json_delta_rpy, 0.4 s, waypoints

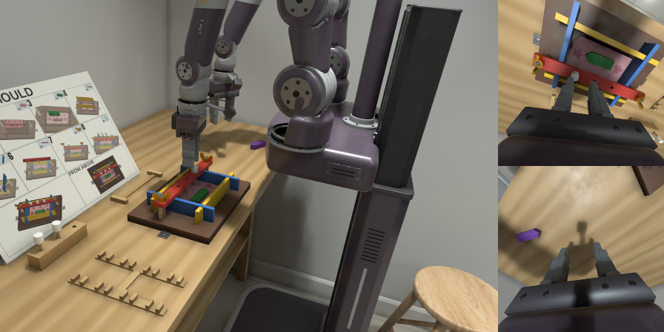R 360 -135 120, -1 0 -100, 51 86 0, 47. L 321 154 102, 1 0 -100, -18 98 -1, 29. Base. Camera -48 911 494, 25 -87 -43, -94 -32 9

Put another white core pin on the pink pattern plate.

{"right": {"position": {"x": 0.6, "y": 0.7, "z": -0.1}, "rotation": {"roll": -0.1, "pitch": 0.0, "yaw": 0.0}}, "left": {"position": {"x": 53.9, "y": 134.1, "z": 10.9}, "rotation": {"roll": 0.3, "pitch": 0.2, "yaw": 0.0}, "grip": 0.34}, "base": {"forward": 0.1, "left": -0.1, "turn_left": 0.0}}
